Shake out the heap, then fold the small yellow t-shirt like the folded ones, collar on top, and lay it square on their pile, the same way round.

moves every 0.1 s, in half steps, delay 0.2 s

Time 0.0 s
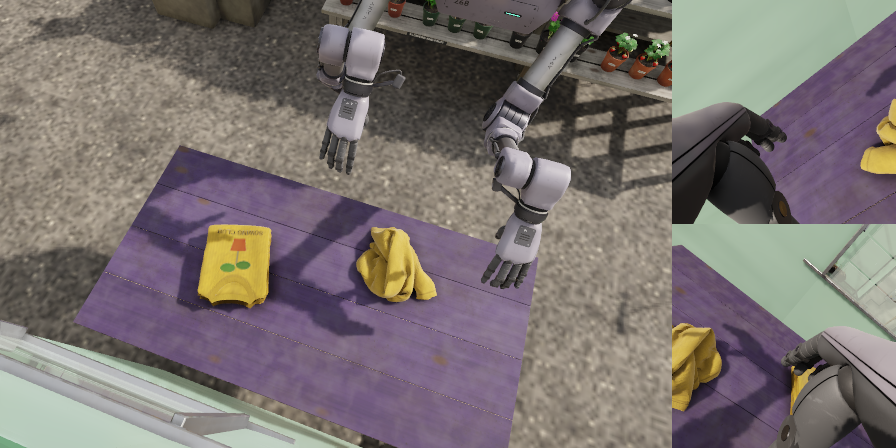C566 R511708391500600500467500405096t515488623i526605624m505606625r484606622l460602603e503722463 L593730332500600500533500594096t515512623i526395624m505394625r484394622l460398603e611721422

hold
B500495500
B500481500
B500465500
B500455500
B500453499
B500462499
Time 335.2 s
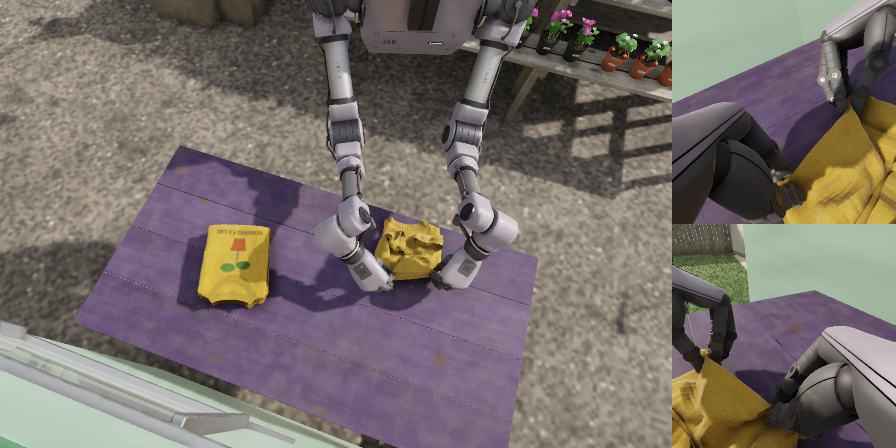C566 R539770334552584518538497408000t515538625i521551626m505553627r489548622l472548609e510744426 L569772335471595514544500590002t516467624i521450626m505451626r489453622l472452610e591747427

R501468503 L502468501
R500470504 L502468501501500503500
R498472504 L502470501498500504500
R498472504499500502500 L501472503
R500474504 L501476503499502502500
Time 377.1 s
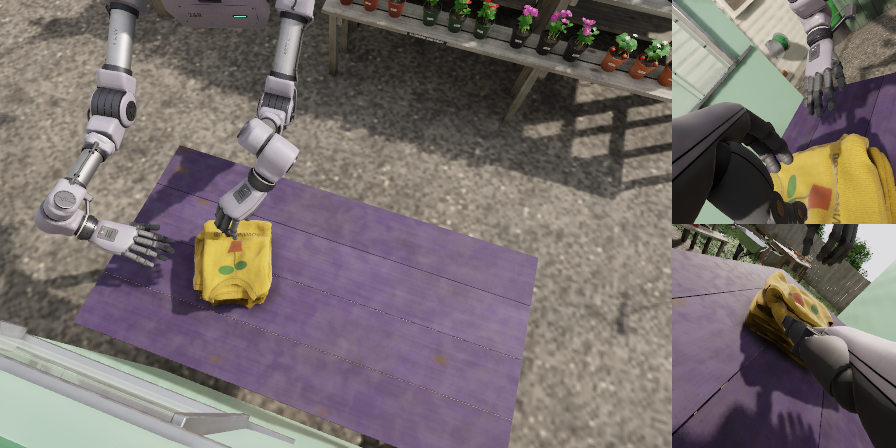C566 R371773354521598496596479484028t555604574i530640601m505653601r480645598l456620588e354726434 L439741357490597479585519550038t515480624i523427625m505426625r487427622l466425610e457740444

R503516497501498503500 L461516475497514488500
R503516497501498503500 L461516475500516489500
R503514497501498503500 L461514473505516493500
R506516496501498503500 L460516472506516496500
R507514494500498504500 L461518473506516496500
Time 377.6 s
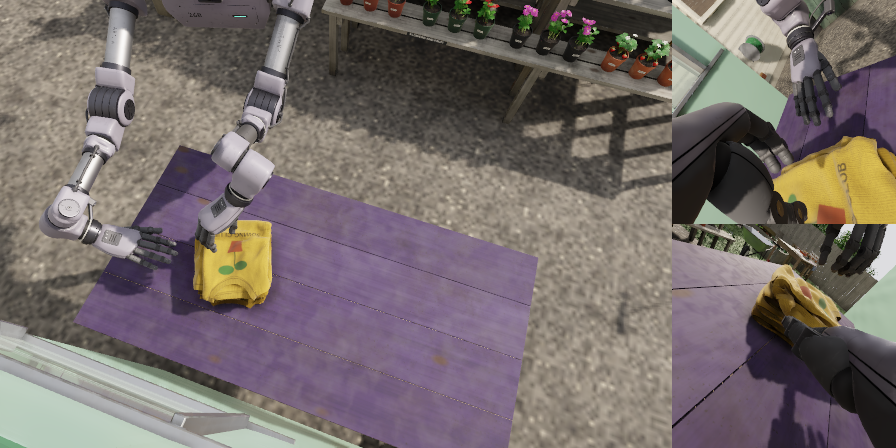C566 R371777353519598497597481485028t555604574i530640601m505653601r480645598l456620588e355723432 L429745351497598480591511539038t515480624i523427625m505426625r487427622l466425610e452734441

R506514496 L464520476508516497500
R506512496499498502500 L470522479506516496500
R506512500501498503500 L478522484506514496500
R506510500500498504500 L483524489506512496500
R504508500 L490526492503510497500
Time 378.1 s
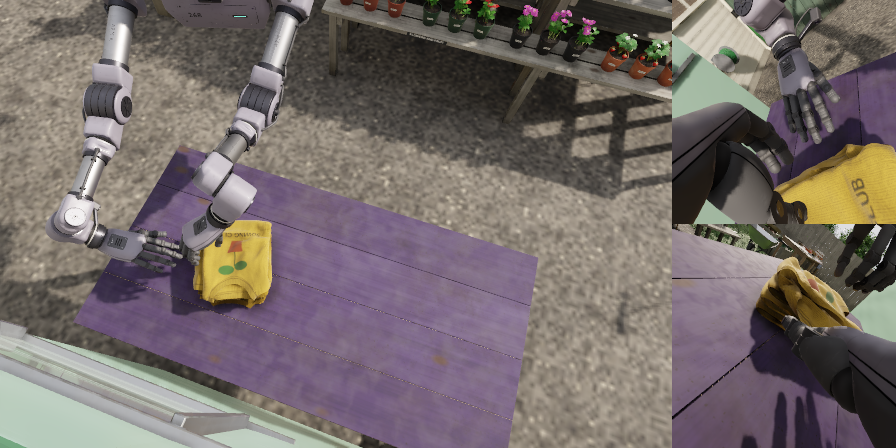C566 R372781352517599498598483486028t555604574i530640601m505653601r480645598l456620588e357716429 L420750345499599487596505526038t515480624i523427625m505426625r487427622l466425610e451722433

R503504499e502462486 L497526497503506499500
Re499464487 L500516500
L500504500
hold
hold
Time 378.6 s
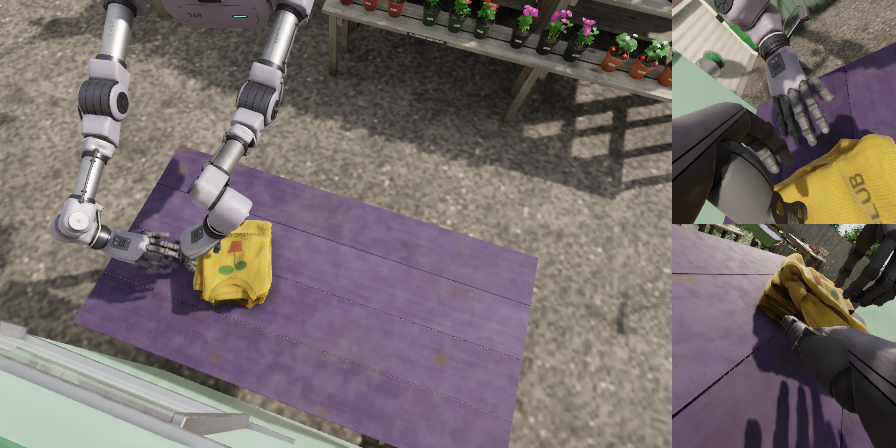C566 R373782352515599498598485487028t555604574i530640601m505653601r480645598l456620588e358710426 L419755344499599490598503520038t515480624i523427625m505426625r487427622l466425610e452716430

R501504498498502499500e501542513 L500506500
R504506500 L500512500500502500500
R506510507497504501500 L501520503
R508510506497504501500 L500522500501500498500
R507514503496504500500 L501522498
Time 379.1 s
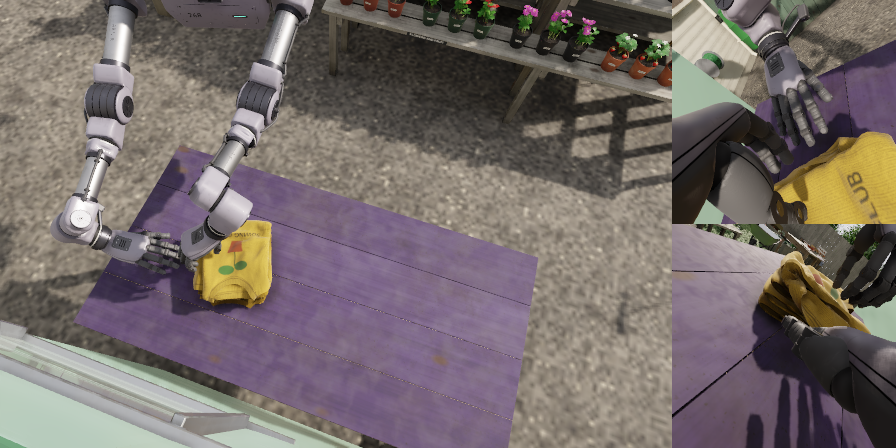C566 R374783352515599496598485486028t555604574i530640601m505653601r480645598l456620588e358720430 L419757344499599490598503519038t515480624i523427625m505426625r487427622l466425610e452716430

R508510501495504502500 L498520499
R506510500495504502500 L500518500502500501500
R507508503497504501500 L499518502
hold
hold
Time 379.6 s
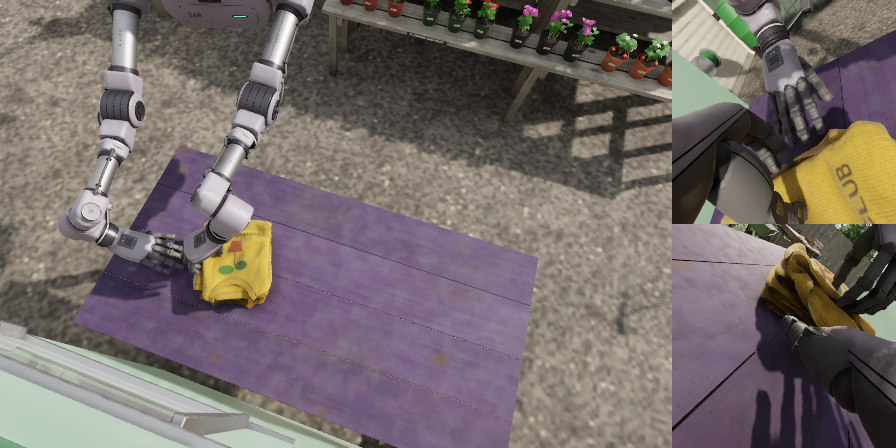C566 R376786353513599492597485483028t555604574i530640601m505653601r480645598l456620588e360729435 L419763344500600491598502520038t515480624i523427625m505426625r487427622l466425610e452715429

hold
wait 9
Lt500497500i500502500m500503500r500504500l500502500
Lt500495500i500504500m500504500r500506500l501503500
Ll501503500
Lt500496500i500503500m500504500r501506500l501504500
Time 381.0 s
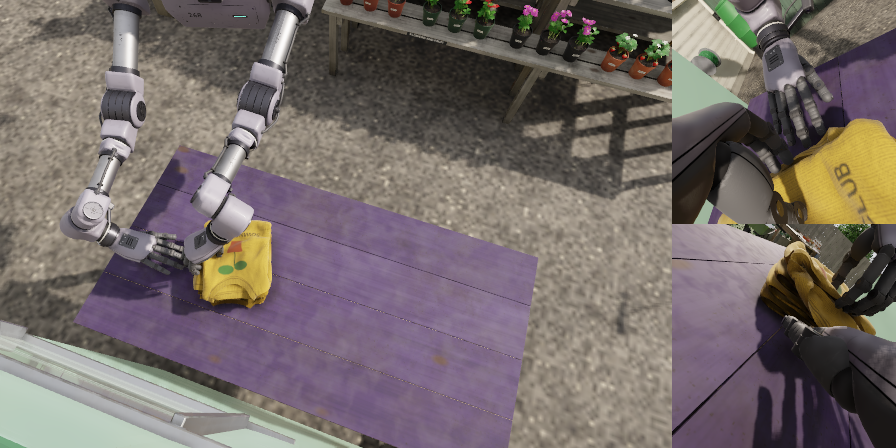C566 R376786353513599492597485482028t555604574i530640601m505653601r480645598l456620588e360729435 L419763344500600491598502520037t515479624i523427625m505427625r487427622l466426610e452715429

Lt500496500i500503500m500504500r501506500l501504500
Lt500496500i500503500m500504500r501506500l501504500
Lt500496500i500503500m500504500r501506500l501506500
Lt500496500i500503500m500504500r501506500l501506500
Lt500496500i500503500m500504500r501506500l501506500
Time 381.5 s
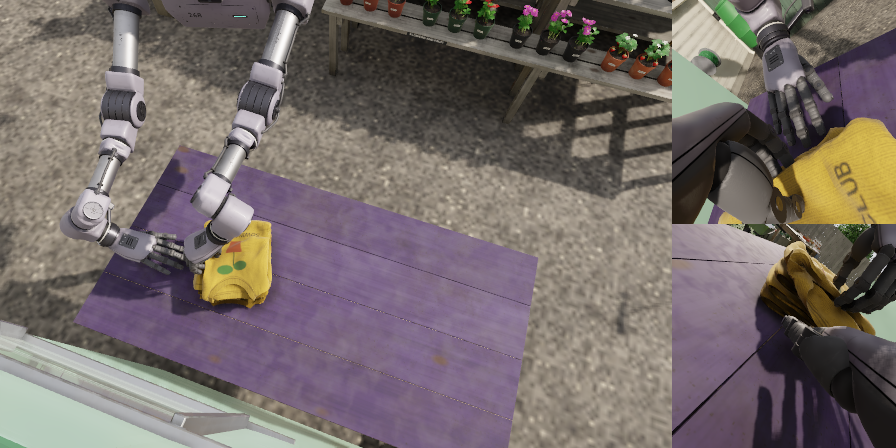C566 R376786353513599492597485482028t555604574i530640601m505653601r480645598l456620588e360729435 L419763344500600491598502520025t515473624i522432625m505433625r488437622l467432610e452715429

Lt500496500i500503500m500504500r501506499l501507500
Lt500496500i500503500m500504500r501506499l501507500
Lt500495500i500503500m500504500r501506500l501507499
Lt500495500i500503500m500504500l501507499
Lt500495500i500504501m500504501r500505500l501506500
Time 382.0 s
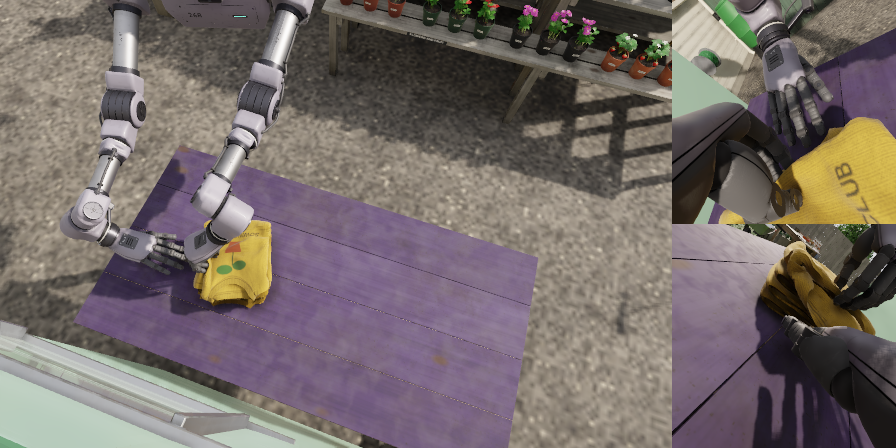C566 R376786353513599492597485482028t555604574i530640601m505653601r480645598l456620588e360729435 L419763344500600491598502520014t515467624i522437625m505439625r489446621l470442610e452715429

Lt500495499m500504500
Lt500494500i500505500m500505500l501504500
Lt500494500i499507500m500506500
Li499507500m500506500
Lt501492499i499507499m500507499
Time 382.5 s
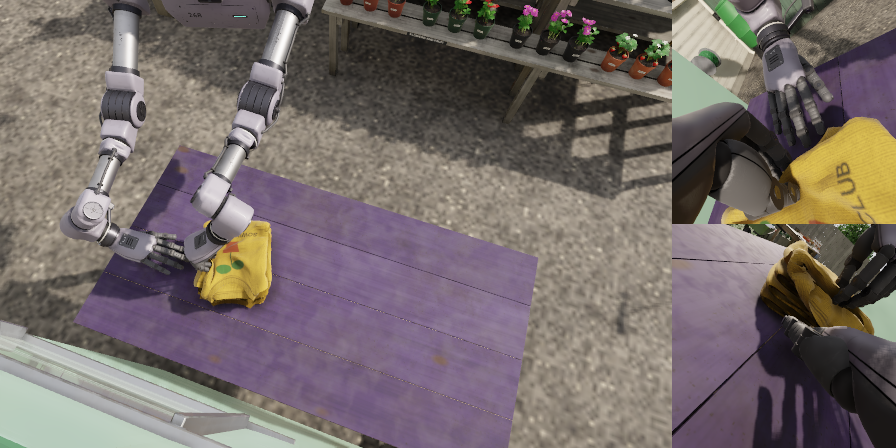C566 R376786353513599492597485482028t555604574i530640601m505653601r480645598l456620588e360729435 L419763344500600491598502520003t514462625i521442626m505445626r489453622l471450609e452715429

Lt501495498i499508498m500505498
Lt503478492i499512495m500508496
Lt505463483i498520491m500512493
Lt507453475i498525488m500515492
hold
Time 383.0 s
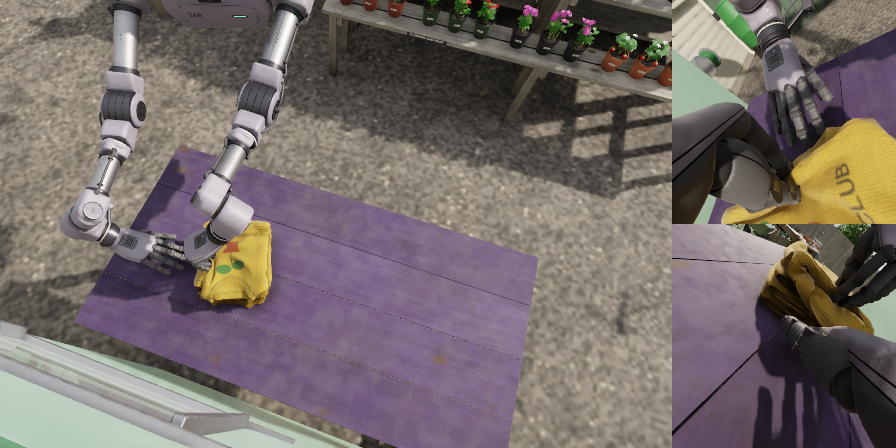C566 R376786353513599492597485482028t555604574i530640601m505653601r480645598l456620588e360729435 L419763344500600491598502520000t514463626i521447626m505447627r489453622l472452609e452715429

hold
hold
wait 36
L502494501499500502500
L504488502
L504482500498502504500
